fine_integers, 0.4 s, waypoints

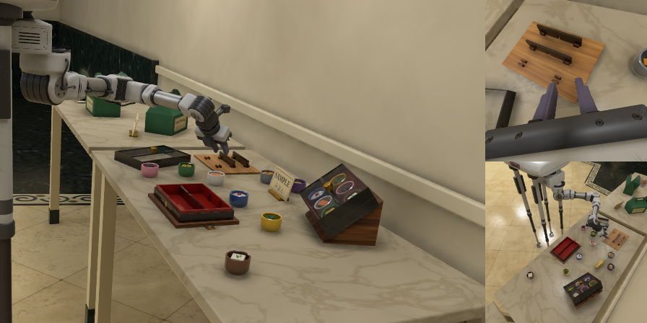R 820 4 86, 57 41 -71, 58 -81 0, 30. Base. Camera -16 -1669 543, 47 85 -25, 88 -46 11
82012,352,8631,-25797,-8265,-10587,2998,0,0,0

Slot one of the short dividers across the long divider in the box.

86179,6983,8773,-22253,-13304,-9139,2998,-7,-7,0
